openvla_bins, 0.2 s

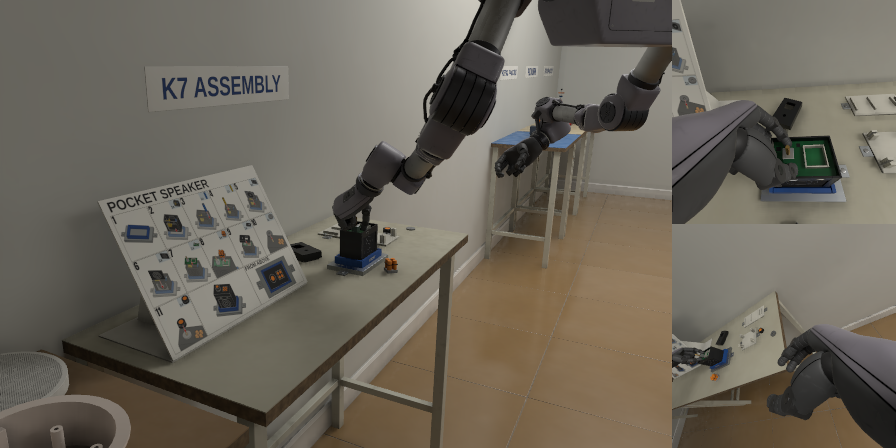R 519 -167 1690, -43 61 -66, -67 28 69, 43, tips 15 18 124, 23 76 126, 5 76 125, -11 40 66, -27 37 59. L 48 7 1396, 22 74 64, 97 -10 -22, 12, tips 15 -28 124, 22 -66 126, 5 -44 68, -11 -41 61, -27 -38 55. Base. Camera 491, 0 -96 -27

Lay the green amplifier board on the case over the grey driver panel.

128 128 128 128 128 128 115 128 128 128 128 128 128 128 128 128 128 128 128 128 128 128 128 122 126 128 128 128 36 128 128 128 128 128 128 128 128 131 128 128 130 128 128 129 128 128 128
